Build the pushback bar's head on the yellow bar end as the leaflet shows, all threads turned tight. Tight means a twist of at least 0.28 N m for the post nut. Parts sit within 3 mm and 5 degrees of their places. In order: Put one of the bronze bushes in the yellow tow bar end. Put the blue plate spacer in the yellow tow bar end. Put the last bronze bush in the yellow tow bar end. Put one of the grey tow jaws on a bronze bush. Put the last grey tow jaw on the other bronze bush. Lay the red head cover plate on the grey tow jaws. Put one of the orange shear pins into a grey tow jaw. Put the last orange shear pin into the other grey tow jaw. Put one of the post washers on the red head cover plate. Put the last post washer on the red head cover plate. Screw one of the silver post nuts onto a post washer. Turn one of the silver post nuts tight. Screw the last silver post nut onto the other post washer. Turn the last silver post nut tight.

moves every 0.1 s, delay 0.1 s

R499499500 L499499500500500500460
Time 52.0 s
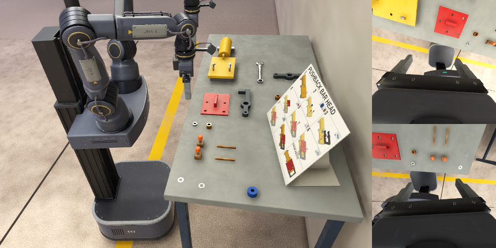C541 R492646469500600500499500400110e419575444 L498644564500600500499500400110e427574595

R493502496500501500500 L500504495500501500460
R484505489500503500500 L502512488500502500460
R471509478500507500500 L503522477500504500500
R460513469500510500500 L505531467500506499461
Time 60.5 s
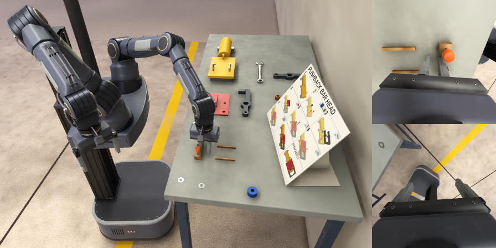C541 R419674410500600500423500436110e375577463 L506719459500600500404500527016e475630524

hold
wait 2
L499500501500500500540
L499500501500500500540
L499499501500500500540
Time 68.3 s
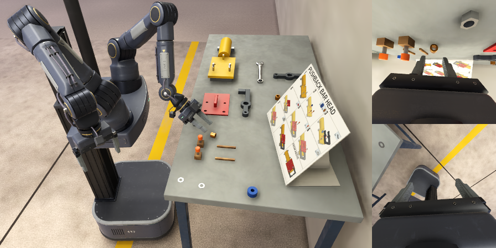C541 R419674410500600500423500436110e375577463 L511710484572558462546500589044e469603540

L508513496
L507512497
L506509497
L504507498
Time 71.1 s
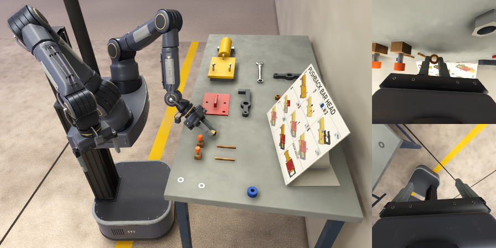C541 R419674410500600500423500436110e375577463 L516714482572559463546500589021e473609538

L499494506506485514500
L498494506505483515500e483486494
L497493505504482517500e503496510
L496493507503480520500e519505522
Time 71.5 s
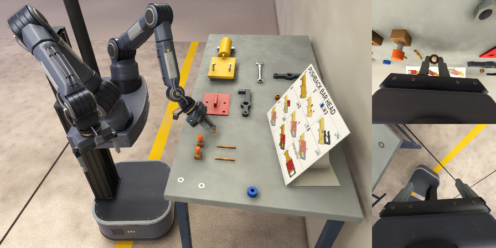C541 R419674410500600500423500436110e375577463 L516711483565573482527500596021e465602534

L496493509503478522500e523510523
L495492510501475526500e520512519
L494492510498473529500e520515519
L495493511494471530500e523519522
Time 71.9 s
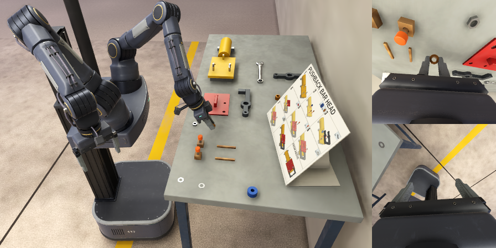C541 R419674410500600500423500436110e375577463 L515708486540591502494500600021e473605543

L496497512491471529500
L498501511488471528500
L498504508486471526500
L498507505484472524500
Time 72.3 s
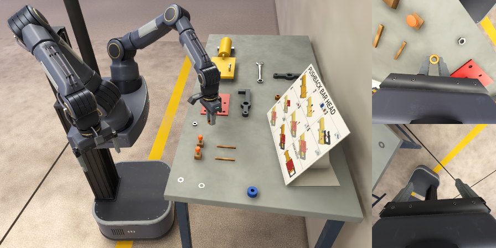C541 R419674410500600500423500436110e375577463 L513706490497600497452501588021e482614555

L498508502482473521500
L499509500481474518500
L499508499483478514500
L500508499487485509500
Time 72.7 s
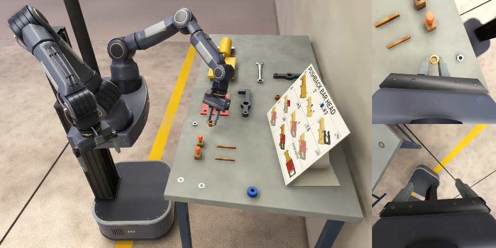C541 R419674410500600500423500436110e375577463 L513710491474590465421500561021e489624571

L499508500492491504500
L500508500497496501500
L499507500
L499506501
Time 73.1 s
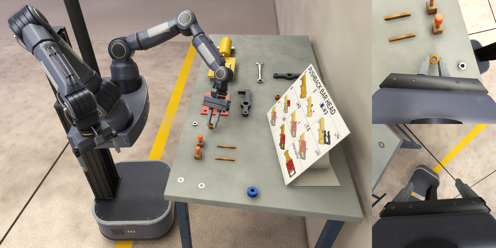C541 R419674410500600500423500436110e375577463 L513714491473582449412500547021e491629579

L499505501
L500503501
L500501501
hold
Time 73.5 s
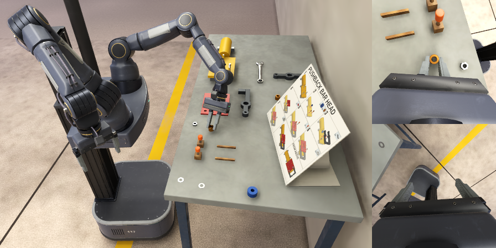C541 R419674410500600500423500436110e375577463 L513716491473582450412500547021e491631578

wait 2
L499500501
L499502501
L499504501
L499504501
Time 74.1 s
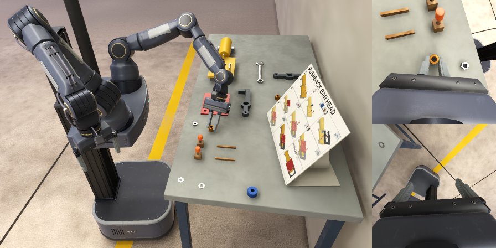C541 R419674410500600500423500436110e375577463 L513717491473582450412500547021e491631578

L499503501
L499502500
L499501500
L499500501
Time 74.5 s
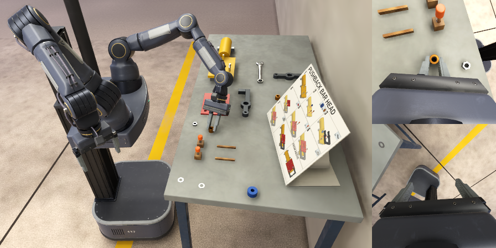C541 R419674410500600500423500436110e375577463 L513719491473582450412500547021e492633578

hold
hold
L499501501500500500519
hold
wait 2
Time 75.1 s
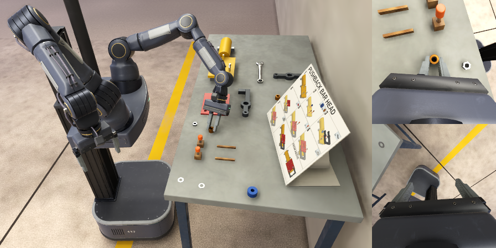C541 R419674410500600500423500436110e375577463 L513719491473582450412500547028e492633578

hold
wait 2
L498499500
L498498500501500499500
L499498500505500497500
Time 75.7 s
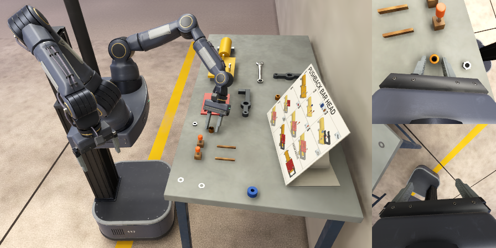C541 R419674410500600500423500436110e375577463 L513719491473582450412500547040e492633578

L500498500510500495500
L500498500514500492500
L500498501516500491500
L499498501517500490500
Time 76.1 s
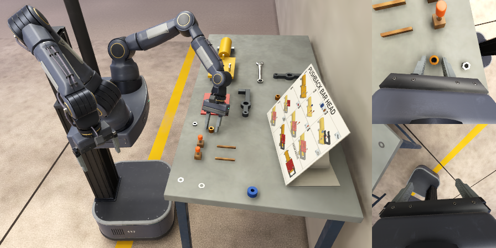C541 R419674410500600500423500436110e375577463 L513719491479590461412500547040e490626571

L500499501517500490500
L499501501516500491500
L500501501515500491500
L500501501513500492500
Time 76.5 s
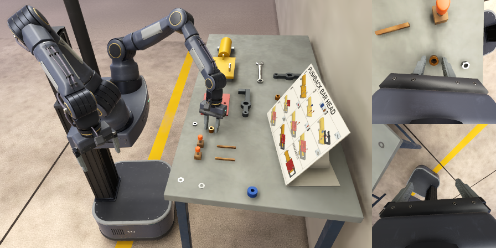C541 R419674410500600500423500436110e375577463 L513719491492599485412500547040e484617555

L499501501510500494500
hold
hold
L499499501500500500500
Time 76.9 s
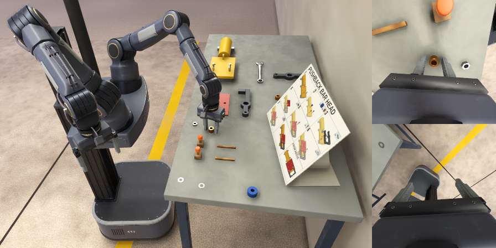C541 R419674410500600500423500436110e375577463 L513719491500600500412500547040e480615546

hold
L499499500500500500460
hold
hold
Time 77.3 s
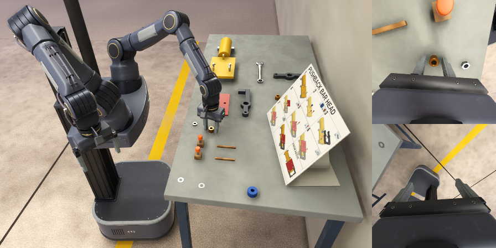C541 R419674410500600500423500436110e375577463 L513719491500600500412500547040e480615546

hold
hold
hold
hold
hold
